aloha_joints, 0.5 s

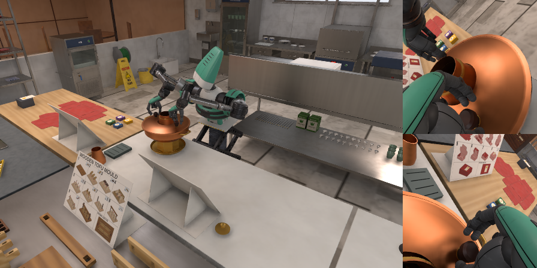R joints 150 36 -115 110 96 -105 122, 483 -174 229, 0 -1 -100, 49 -87 1, 40, tips 15 19 124, 24 74 125, 6 75 125, -10 40 66, -22 39 59. L joints 120 38 -86 92 130 -78 -44, 474 35 230, -1 1 -100, 18 98 0, 41, tips 15 -19 124, 23 -74 125, 6 -75 125, -10 -40 66, -21 -39 59. Torso joints 173. Base. Camera 1580 1115 981, -68 -55 -48, -62 78 0
[2.090, 0.670, -1.499, 1.603, 2.271, -1.357, -0.772, 0.42, 0.015, -0.019, 0.124, 0.023, -0.074, 0.125, 0.006, -0.075, 0.125, -0.010, -0.040, 0.066, -0.021, -0.039, 0.059, 2.622, 0.633, -2.010, 1.928, 1.667, -1.827, 2.122, 0.42, 0.015, 0.019, 0.124, 0.024, 0.074, 0.125, 0.006, 0.075, 0.125, -0.010, 0.040, 0.066, -0.022, 0.039, 0.059, 0.173, 0.000, 0.000, 0.000]

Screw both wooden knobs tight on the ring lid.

[2.082, 0.640, -1.496, 1.554, 2.261, -1.364, -0.793, 0.42, 0.015, -0.019, 0.124, 0.023, -0.073, 0.125, 0.006, -0.075, 0.125, -0.010, -0.040, 0.066, -0.021, -0.039, 0.059, 2.629, 0.650, -2.006, 1.947, 1.676, -1.833, 2.135, 0.41, 0.015, 0.019, 0.124, 0.024, 0.074, 0.125, 0.006, 0.074, 0.125, -0.010, 0.040, 0.065, -0.021, 0.039, 0.060, 0.173, 0.000, 0.000, 0.000]
